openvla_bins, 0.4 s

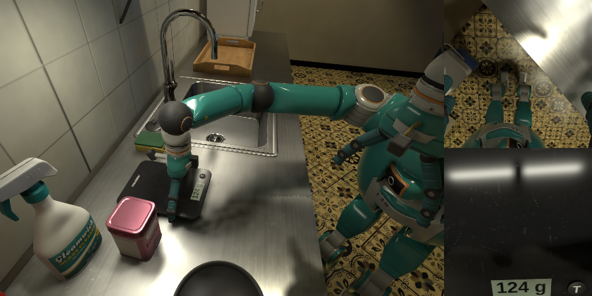R -108 117 649, -5 77 64, 17 -63 76, 126, tips 0 -90 135, 12 94 134, -12 93 134. L 262 58 395, -4 76 65, -58 -54 60, 126, tips 0 75 145, 12 -74 147, -12 -74 147. Camera 1434, 4 -76 -65

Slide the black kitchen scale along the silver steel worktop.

190 134 123 128 128 128 255 128 131 130 128 126 129 128 127 129 128 128 128 128 128 128 255 128 128 128 128 128 128 128 128 128
